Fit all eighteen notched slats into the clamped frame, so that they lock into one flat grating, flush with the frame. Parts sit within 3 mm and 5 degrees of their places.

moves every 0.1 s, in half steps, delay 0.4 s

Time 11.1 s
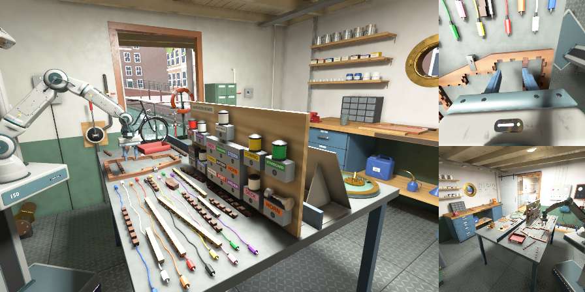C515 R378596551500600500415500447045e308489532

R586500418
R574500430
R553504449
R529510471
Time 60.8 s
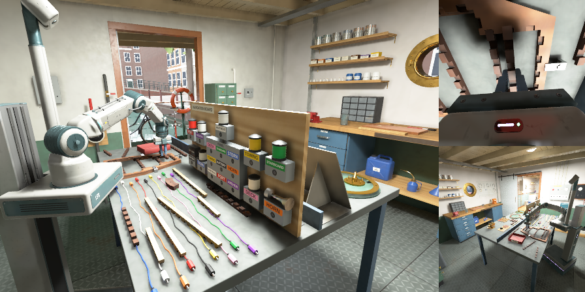C515 R405610619500600500585500553015e394515540

hold
hold
R500500500
R500502500
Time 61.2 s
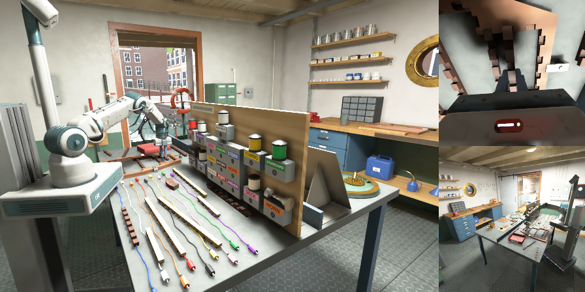C515 R405612619500600500585500553015e394516540

R500506502
R502506502
R502508500
R502510498
R500512498
R500512500
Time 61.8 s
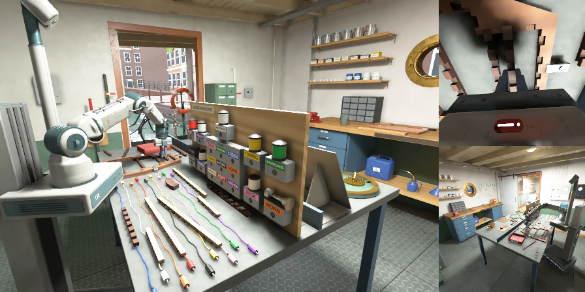C515 R405613619500600500585500552015e394517540

R500512500
R500512500
R500512500
R500500500
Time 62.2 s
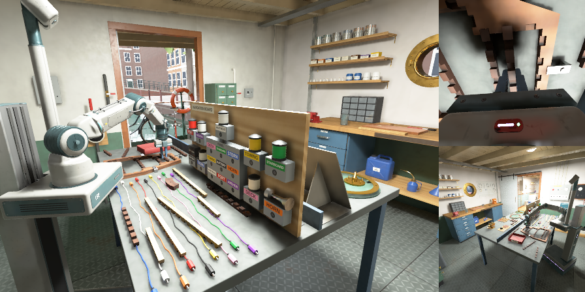C515 R406615619500600500585500552015e394518540

hold
hold
hold
hold
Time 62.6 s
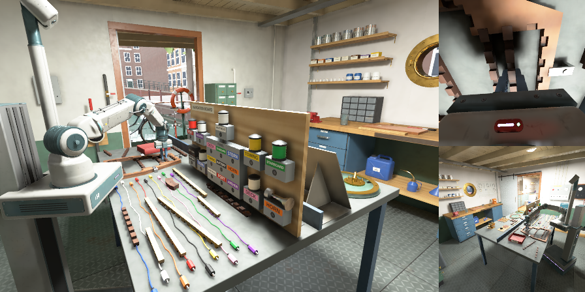C515 R405616619500600501585500552015e394519541

hold
hold
R504502500
R506508498
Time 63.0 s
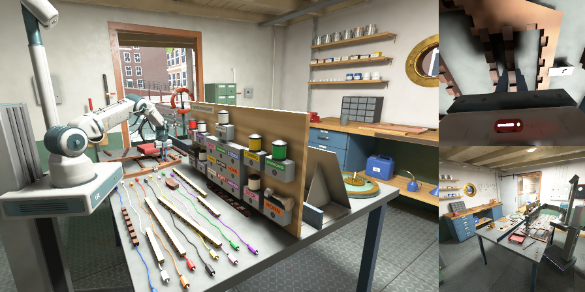C515 R405616619500600500585500552015e394519541

R504512496
R500512496
R496512498
R494508502
R498506506
R502506506
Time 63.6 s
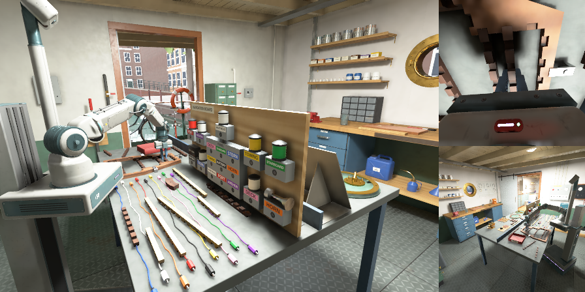C515 R405617619500600501585500552015e395519541

R504508504
R502510502
R502510500
hold
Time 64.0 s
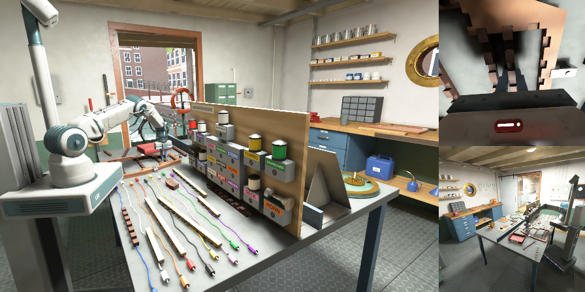C515 R405618619501600500585500552015e394520541

hold
R500500500500500500500
hold
hold
